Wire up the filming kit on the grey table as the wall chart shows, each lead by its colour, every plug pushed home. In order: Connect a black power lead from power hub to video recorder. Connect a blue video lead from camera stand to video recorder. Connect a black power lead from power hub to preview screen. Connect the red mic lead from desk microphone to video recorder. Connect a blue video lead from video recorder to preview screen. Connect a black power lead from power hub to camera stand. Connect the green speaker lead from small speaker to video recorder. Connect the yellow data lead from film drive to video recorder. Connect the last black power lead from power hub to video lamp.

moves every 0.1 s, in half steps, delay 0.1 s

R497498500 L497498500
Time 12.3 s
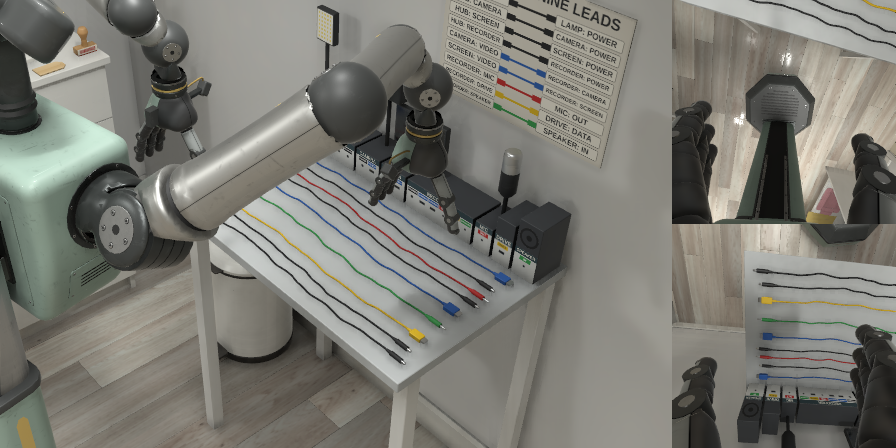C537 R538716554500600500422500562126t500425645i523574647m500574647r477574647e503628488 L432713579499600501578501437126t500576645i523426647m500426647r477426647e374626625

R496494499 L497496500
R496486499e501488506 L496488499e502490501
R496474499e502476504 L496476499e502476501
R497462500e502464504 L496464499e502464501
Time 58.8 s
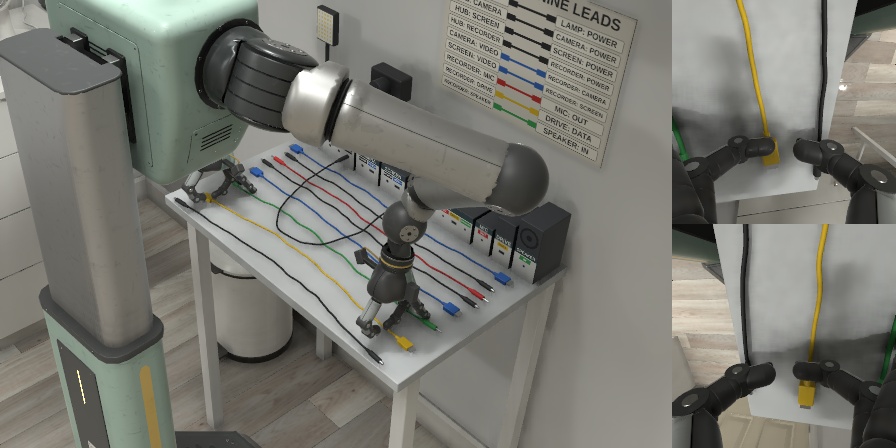C537 R525778542488598488571517568014t500484628i523603629m500515630r477601631e561662498 L435778642487599490424483437015t500517629i523397629m500485631r477398630e391664680

R509482508502500497500r500504496 L508482509504500500500r500496496
R524470518503500490500r500503497 L521468519508498498500r500498498
R543464534503502486500e509478517 L541462537513498494500r500500499
R561466547504502481500e511478529 L553466556517498494500r500501500
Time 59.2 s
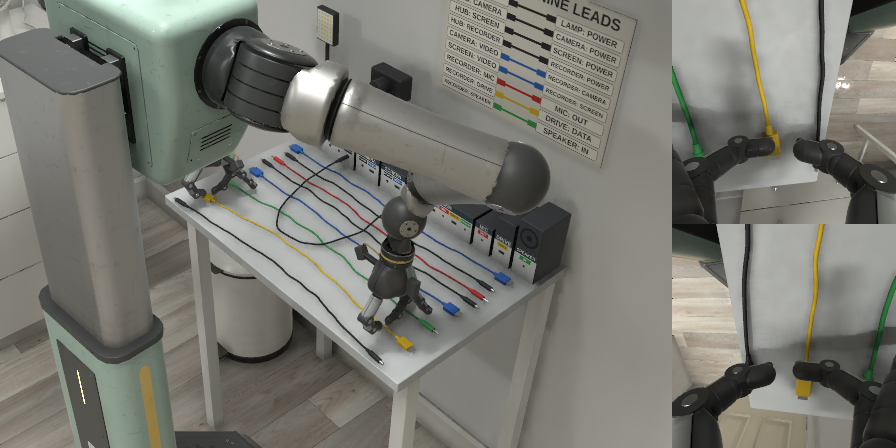C537 R529773544492599489571513569014t500484628i523603629m500515630r477601631e562659498 L437773645488599494424487437015t500517629i523397629m500485631r477397628e392661681

R574472556505502480500e510484531 L565472567520498493500r500499499
R576480560506502478500e509490537 L569480569520496493500r500499499e545484503
R576486557506502478500e507492541 L567486568520496493500e548486500
R572490555505502480500 L563490564520498493500r500497497
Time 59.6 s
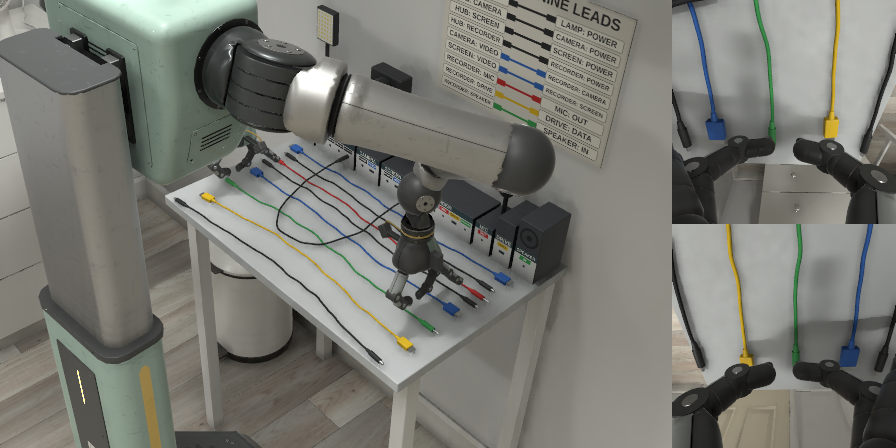C537 R545768557507599493573499568014t500484628i523603629m500515630r477601631e564656505 L452768660494600508425500434015t500517629i523397629m500485631r477400631e401657681

R557492545504502484500 L551492552517498494500
R539494532503502488500 L535494539512498495500
R521496516 L519496520
L504498505503500499500
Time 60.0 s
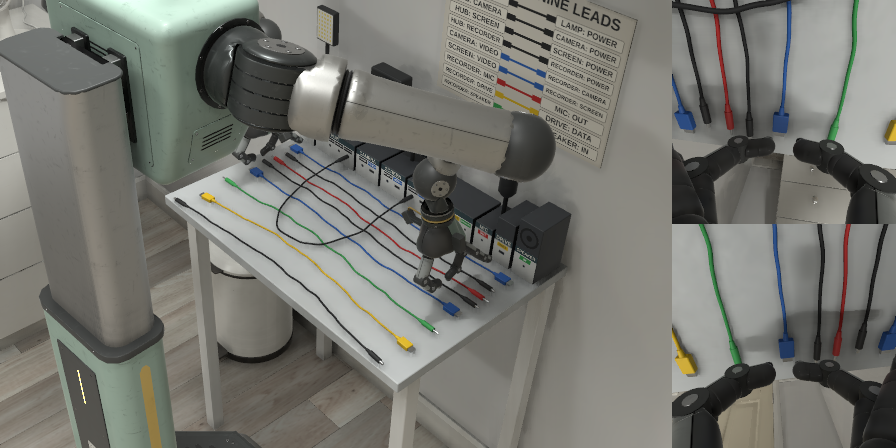C537 R557767565517598495574490566014t500484628i523603629m500515630r477601631e564656510 L463767671497598518426510433015t500517629i523397629m500485631r477400632e406657681

R498498499501500498500
hold
hold
R498516499 L499516497
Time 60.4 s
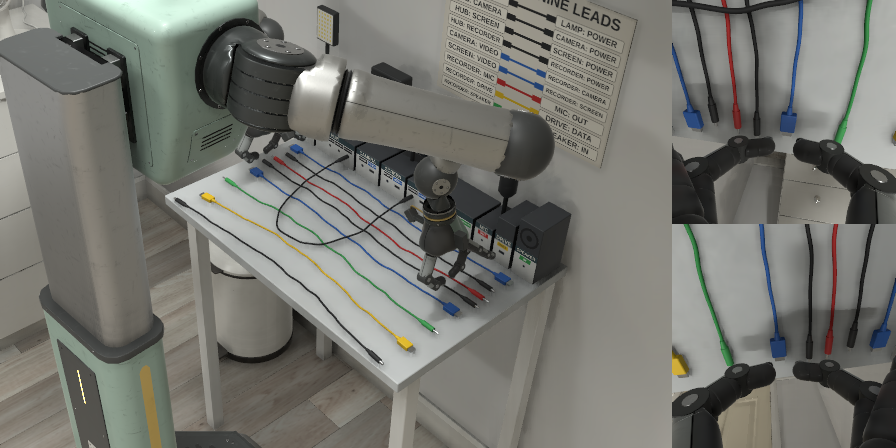C537 R558767566518598495574489566014t500484628i523603629m500515630r477601631e564656510 L463767671497598519426510433015t500517629i523397629m500485631r477400632e406657681

R497536501 L502536497500502500500
R497550501 L502550497
R499552502 L501552498
R497548501e495522518 L499548497e515524490
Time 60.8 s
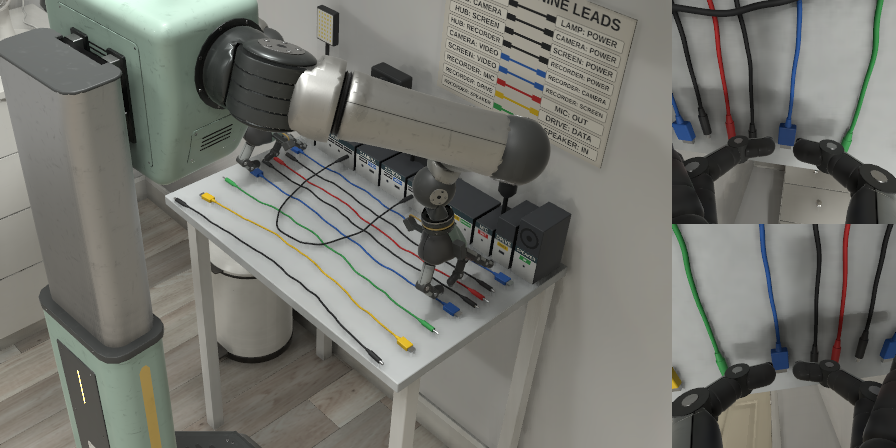C537 R557774566518598495574490566014t500484628i523603629m500515630r477601631e563660512 L464774670497598518426510434015t500517629i523397629m500485631r477400632e408661680

R498538499 L499538497e514518492
R498522499 L498522499e507510495
hold
hold
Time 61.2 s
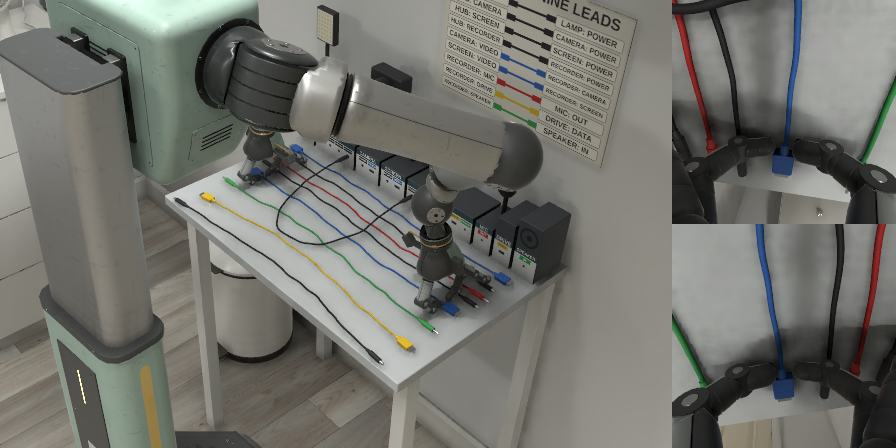C537 R557782566518598495574490566013t500484627i523603629m500515630r477601631e562664515 L464782670497598518426510434014t500516627i523397629m500485631r477400632e410665678

Rt500498502 Lt500501502
R500500500500502500500 Lt500501503
Rt500501502m500497500r500502499 Lt500499502m500503500r500497497
Rt500503501m500495500 Lt500497502m500505500
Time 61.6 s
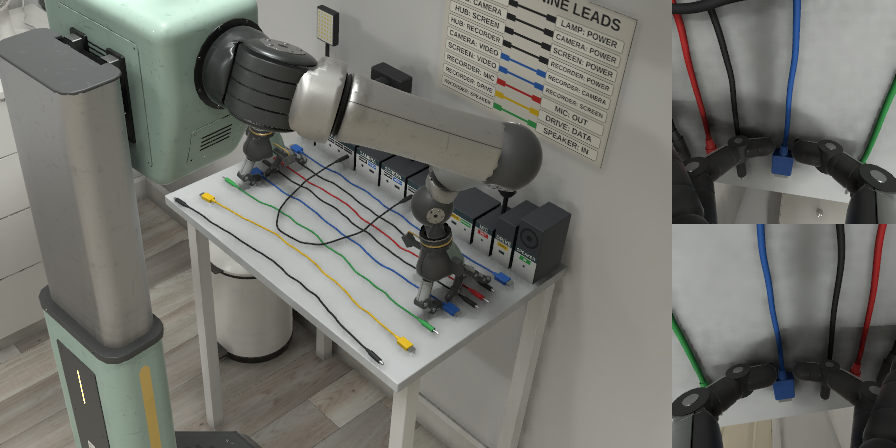C537 R557782566518598495574490566013t500484627i523603629m500515630r477601631e562664515 L464782670497598518426510434014t500516627i523397629m500485631r477400632e410665678

Rt500503501 Lm500505500
Rt500503501m500495500 Lt500497502m500505500
Rt500503501m500495500 Lt500498502m500505500r500497497
Rm500495500 Lt500498502m500505500
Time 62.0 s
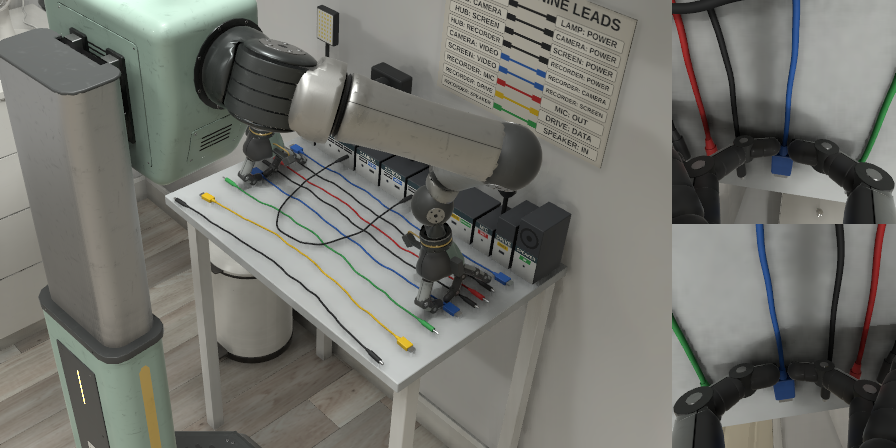C537 R557782566518598495574490566004t500488627i523603629m500510630r477602629e562664515 L464782670497598518426510434004t500512627i523397629m500490631r477400632e410665678

Rt500502501m500495500 Lt500498501m500505500
Rt500501500i500499501m500494497r500499501 Lt500499500i500502502m500506497r500498498
R498498499t500502499i500497502r500496503 L498502499t500498499i500504503r500499499
R498494499t500503499i500496503m500493496r500495504 L498496499i500504504m500506496r500499499
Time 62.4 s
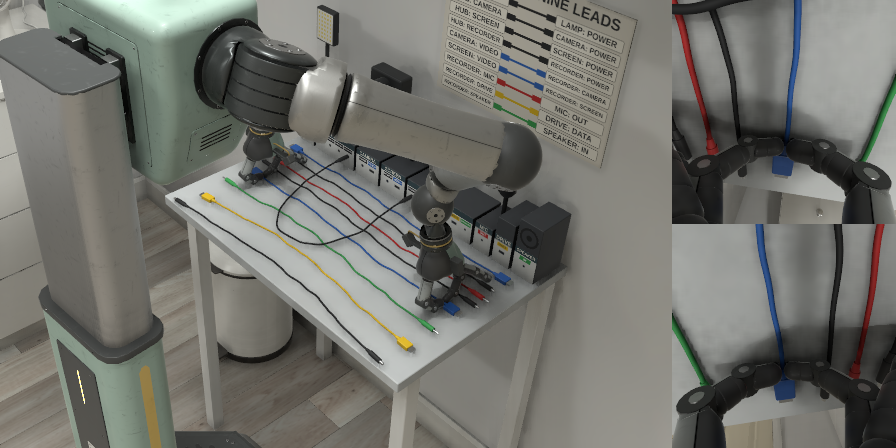C537 R557782566518598495574490566001t500489628i523603629m500508631r477602629e562664515 L464781670497598518426510434001t500511628i523397629m500492631r477401632e410665678

R498484499i500496503m500493496r500495504 L498486499t500497499i500504503m500507496r500500499
R498472499t500504498i500494505m500492495r500495504 L498474499i500506504r500501500
R498464499t500505498i500494505m500491495r500494504 L498464499t500496498i500506504m500508496r500501501
R498458499t500506497i500494505r500493505 L498458499t500495498i500506505m500508495r500501501
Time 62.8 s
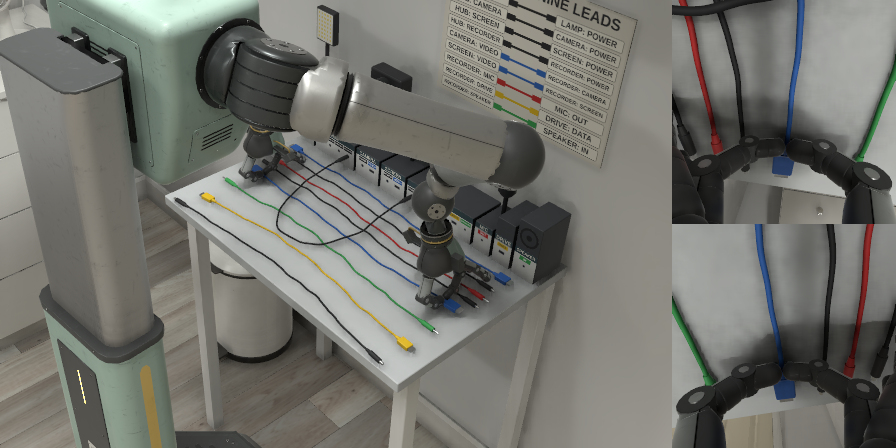C537 R557778566518598495575490566000t500489628i523597634m500506631r477596634e563661513 L464778670497598518425510434000t500511628i523404634m500493630r477406636e409663679

R498462499i500493505r500493504 L498462499i500507504m500509495r500502501
R498480499i500493504m500491494r500493504 L498480499i500507504r500503502
Ri500494504r500493504 Lt500495497i500507504r500504503
R500498500i500494504 Li500507504r500506504
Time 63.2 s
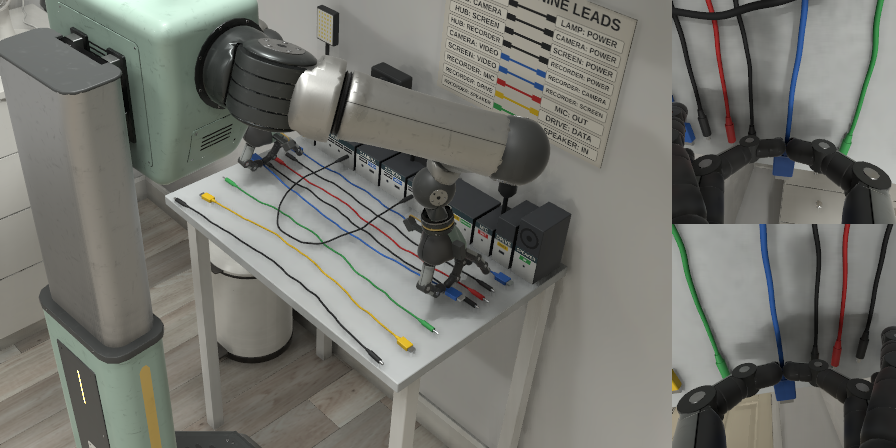C537 R557772566518598495575490566000t500489629i523590639m500506631r477589639e564659512 L464772670497598519426511434000t500511629i523411639m500494631r477408638e408660680

Ri500494504r500496503
Ri500496502r500496503 L498498499t500494497i500506503r500502501
R494496494i500499500r500495503 L495496497i500506503r500501501
R483492486r500494503 L485490487r500501501
